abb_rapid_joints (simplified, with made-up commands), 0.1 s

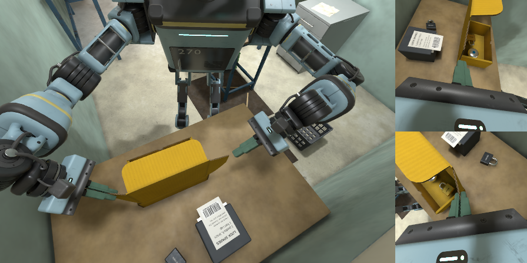R joints 111 24 -46 43 -93 99 -65, 686 -230 180, 7 57 -82, 99 -12 0, 2. L joints 99 46 -61 105 -87 57 -13, 567 98 172, 31 -73 -61, -92 -40 1, 0. Torso joints 393. Base. Camera 762 -27 638, -49 2 -87, 0 100 2
T_ROB_R: MoveAbsJ [110.8,24.2,-45.9,42.6,-92.8,98.9,-65.5], v10, fine, tool0;
T_ROB_R: g_MoveTo 1.8;
T_ROB_L: MoveAbsJ [99.2,45.6,-60.6,105.0,-87.4,57.4,-13.4], v10, fine, tool0;
T_ROB_L: g_MoveTo 0.0;
Set_torso [393.2];
Set_base [0.0,0.0,0.0];

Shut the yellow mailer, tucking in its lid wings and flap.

T_ROB_R: MoveAbsJ [107.2,28.0,-44.8,53.3,-93.1,95.5,-54.1], v500, fine, tool0;
T_ROB_R: g_MoveTo 0.0;
T_ROB_L: MoveAbsJ [98.9,42.8,-61.2,101.8,-87.2,57.4,-16.2], v150, fine, tool0;
T_ROB_L: g_MoveTo 0.5;
